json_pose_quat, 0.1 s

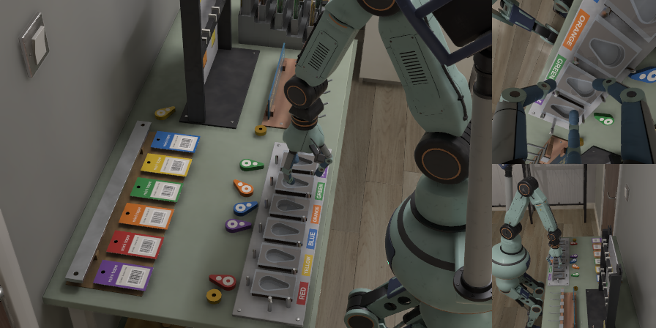R 277 -116 870, -1 -2 -100, 100 1 -1, 64, tips 0 -39 147, 35 20 147, -35 20 147. Base. Camera 163 1198 2121, 14 -72 -68, -98 -18 0
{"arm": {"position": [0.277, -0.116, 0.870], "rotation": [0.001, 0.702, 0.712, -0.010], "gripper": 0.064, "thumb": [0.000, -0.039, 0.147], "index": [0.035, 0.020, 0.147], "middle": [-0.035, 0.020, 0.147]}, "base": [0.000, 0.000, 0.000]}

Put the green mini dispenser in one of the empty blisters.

{"arm": {"position": [0.312, -0.131, 0.874], "rotation": [-0.001, 0.621, 0.784, -0.008], "gripper": 0.054, "thumb": [0.000, -0.036, 0.146], "index": [0.031, 0.018, 0.146], "middle": [-0.031, 0.017, 0.146]}}
